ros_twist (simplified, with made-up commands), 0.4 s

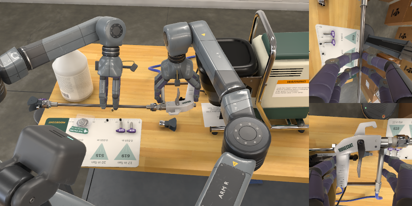R 731 3 218, 2 -4 -100, -40 92 -4, 115, tips 22 -68 177, 22 67 176, -22 69 176, -22 -76 176. L 575 203 238, -46 -11 -88, -79 -40 47, 3, tips 22 11 175, 22 -11 175, -22 -12 175, -22 10 175. Camera -63 -275 1090, 61 29 -74, 40 -91 -2

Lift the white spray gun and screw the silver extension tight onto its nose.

right_twist: {linear: {x: 0.000, y: 0.000, z: 0.000}, angular: {x: 0.00, y: 0.00, z: 0.00}}
right_gripper: {position: 0.100}
right_thumb: {thumb_x: 0.000, thumb_y: -0.002, thumb_z: -0.002}
right_index: {index_x: 0.000, index_y: -0.002, index_z: -0.002}
right_middle: {middle_x: 0.000, middle_y: 0.000, middle_z: 0.000}
right_ring: {ring_x: 0.000, ring_y: 0.000, ring_z: 0.000}
left_twist: {linear: {x: 0.001, y: -0.008, z: -0.020}, angular: {x: -0.13, y: -0.06, z: 0.01}}
left_gripper: {position: 0.000}
left_thumb: {thumb_x: 0.000, thumb_y: 0.000, thumb_z: 0.000}
left_index: {index_x: 0.000, index_y: 0.000, index_z: 0.000}
left_middle: {middle_x: 0.000, middle_y: 0.000, middle_z: 0.000}
left_ring: {ring_x: 0.000, ring_y: 0.000, ring_z: 0.000}
